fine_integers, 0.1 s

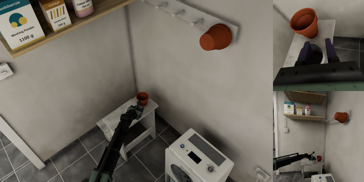R 450 -685 587, 32 -83 -46, -95 -30 -11, 34. Base. Camera -378 -124 1878, 56 -37 -74, -63 -77 -9
44992,-68519,58664,18190,-14235,11962,3433,0,0,0

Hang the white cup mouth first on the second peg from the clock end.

44955,-68526,57598,18714,-14659,11358,237,-6,-1,0
